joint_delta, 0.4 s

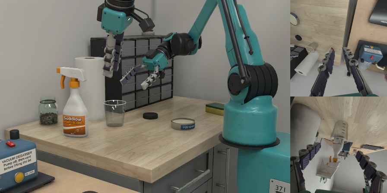R joints 123 29 134 54 107 -102, -35 -651 141, 81 -17 -56, 21 98 0, 104. L joints -55 36 90 23 80 -18, 334 -437 259, -22 -36 -91, 91 26 -32, 27. Torso joints 166. Camera 1080 198 377, -80 -57 -20, -58 81 0

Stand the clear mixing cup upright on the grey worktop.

R513483465500511493500 L499500500500500500500
